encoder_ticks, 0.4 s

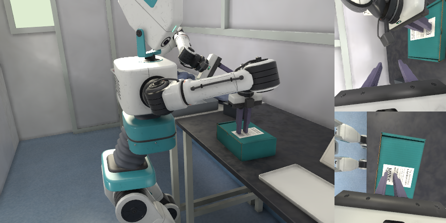R joints 107 33 -106 106 -76 75 -19, 428 -94 94, 0 10 -99, 100 -1 0, 20. L joints 120 28 -97 135 -122 86 24, 461 46 261, 82 -12 -56, -57 -10 -82, 60. Torso joints 301. Base. Camera -151 -1085 575, 24 92 -32, 96 -27 -5
3263,2421,847,3257,1183,2899,1827,20,3415,2363,942,3585,662,3031,2320,60,301,0,0,2048

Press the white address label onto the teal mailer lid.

3251,2423,842,3256,1174,2889,1824,20,3415,2361,941,3584,660,3032,2321,60,301,0,0,2048
